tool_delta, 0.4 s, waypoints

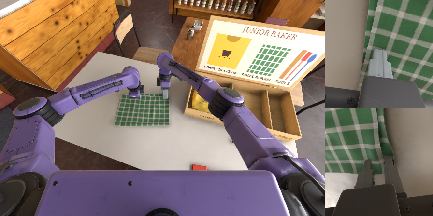R 16 618 442, 0 97 -26, 0 26 97, 20. L -142 620 430, 0 99 17, 1 17 -99, 0. Base. Head 0 60. Camera 640, 0 87 50, 100 0 0

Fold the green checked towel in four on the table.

R500519492494500500500 L506492491493501500500 B500500500 E500499
